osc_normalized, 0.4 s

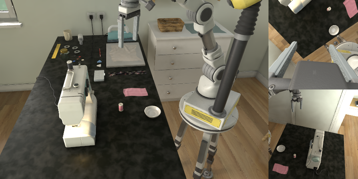R 269 416 1299, 6 1 -100, 4 -100 -1, 80. Camera -231 1005 1629, 50 -63 -59, -78 -63 1

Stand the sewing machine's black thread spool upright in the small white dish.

[0.523, 0.021, -0.274, 0.027, -0.297, 0.214, -1.00]
